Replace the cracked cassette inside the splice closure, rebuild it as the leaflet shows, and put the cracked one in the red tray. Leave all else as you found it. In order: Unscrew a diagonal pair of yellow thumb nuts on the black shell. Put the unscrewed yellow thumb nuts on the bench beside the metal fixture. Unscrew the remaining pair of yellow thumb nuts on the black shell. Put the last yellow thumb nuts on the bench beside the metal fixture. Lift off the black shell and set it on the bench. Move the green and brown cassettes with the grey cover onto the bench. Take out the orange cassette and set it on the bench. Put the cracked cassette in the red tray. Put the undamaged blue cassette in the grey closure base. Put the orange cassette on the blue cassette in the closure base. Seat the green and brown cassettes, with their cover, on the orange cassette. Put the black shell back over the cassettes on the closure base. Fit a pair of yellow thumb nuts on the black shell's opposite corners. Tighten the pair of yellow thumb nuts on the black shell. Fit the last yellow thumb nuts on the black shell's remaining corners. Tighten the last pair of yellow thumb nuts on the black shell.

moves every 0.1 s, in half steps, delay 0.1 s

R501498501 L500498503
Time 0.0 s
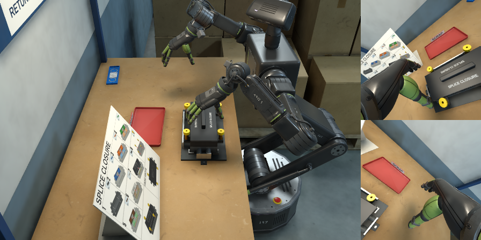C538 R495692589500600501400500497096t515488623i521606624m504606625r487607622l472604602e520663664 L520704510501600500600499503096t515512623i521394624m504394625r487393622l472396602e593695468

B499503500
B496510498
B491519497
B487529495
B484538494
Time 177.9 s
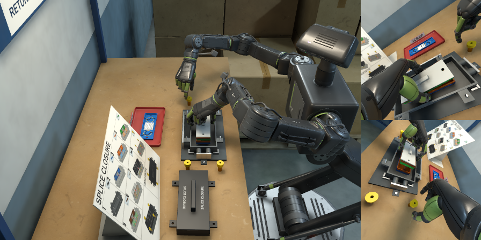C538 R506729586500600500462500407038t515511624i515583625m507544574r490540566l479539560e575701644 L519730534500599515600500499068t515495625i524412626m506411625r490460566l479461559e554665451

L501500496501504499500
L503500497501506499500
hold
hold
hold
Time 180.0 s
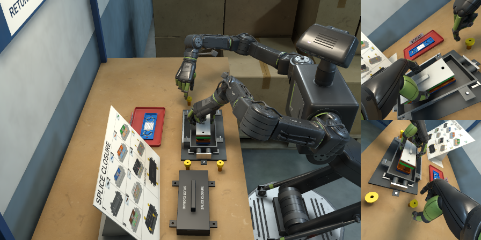C538 R506729585500600500462500407038t515511624i515583625m507544574r490540566l479539560e575701644 L519729533501600509600500496050t515487624i524422626m507422625r490459557l479459552e554664453

L503494500i499512498r499499499l500499499
hold
L500496497
Lt502477496m499511498r500498499
hold
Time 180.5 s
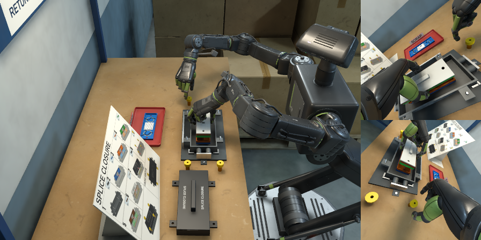C538 R506729585500600500462500407038t515511624i515583625m507544574r490540566l479539560e575701644 L519729533501600508600500496050t515487624i524422626m507422625r490458556l478458551e554664454

hold
hold
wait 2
L504498499499500501500
Lt501478496i499511498
L501500499497500500500
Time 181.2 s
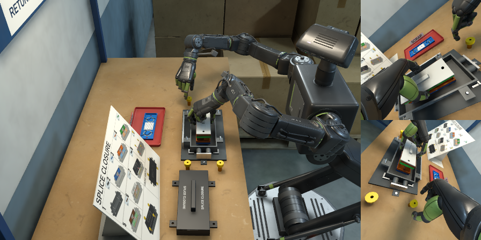C538 R506729585500600500462500407038t515511624i515583625m507544574r490540566l479539560e575701644 L519729533500600507600500496051t515487624i524422625m506422625r490457556l478458551e554663454

hold
hold
hold
L503500497497500500500
Le502492510
L501500499497500500500
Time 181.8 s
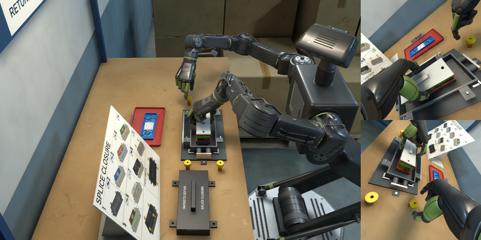C538 R506729585500600500462500407038t515511624i515583625m507544574r490540566l479539560e575701644 L519729533501600505600499496051t515488624i524422625m506422625r490457556l478458551e554663455

L500500500496500501500
L501502499494500500500
hold
hold
L501498499
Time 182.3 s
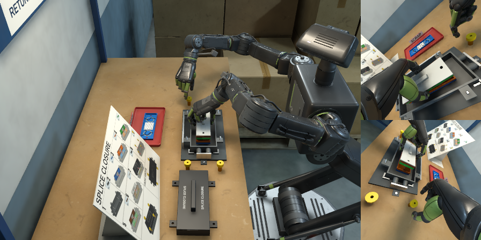C538 R506729585500600500462500407038t515511624i515583625m507544574r490540566l479539560e575701644 L519730533501600501600499495051t514488624i524422625m506422625r490457556l478458551e554662457

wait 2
L503494500499500501500
L503492500497500500500
L503492500496500501500
L501494499496500501500
L501494499497500500500
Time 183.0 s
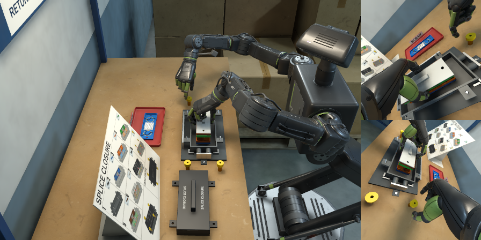C538 R506729585500600500462500407038t515511624i515583625m507544574r490540566l479539560e575701644 L519729534500600499600500495051t514488624i524422625m506422625r490457556l478458551e554661458

L501494499497500500500
hold
hold
hold
Lt503477497
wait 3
L503502497
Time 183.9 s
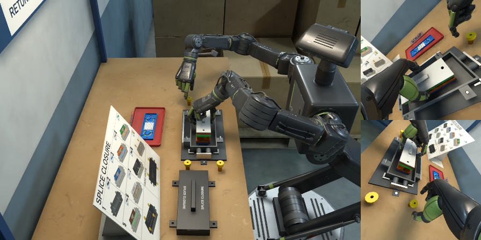C538 R506729585500600500462500407038t515511624i515583625m507544574r490540566l479539560e575701644 L519729534500600497600500495051t515488624i524422625m506422625r490457556l478458551e554661459

L503508497
L501510499
L501508499
hold
hold
